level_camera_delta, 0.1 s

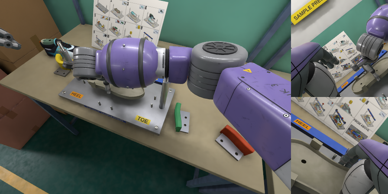R -128 418 368, -5 100 2, 38 0 93, 71, tips 15 2 126, 21 86 126, 4 90 126, -13 99 123. L -310 182 208, 20 94 28, -54 34 -77, 96, tips 15 12 123, 21 -106 124, 4 -106 125, -13 -107 122. Base. Head 0 54. Camera 495, 0 81 58, 100 0 0

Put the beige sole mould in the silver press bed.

R500515500500500500486t500519500i499486499m501493499r500500500 L500500500i500500500m500500500 B500500500
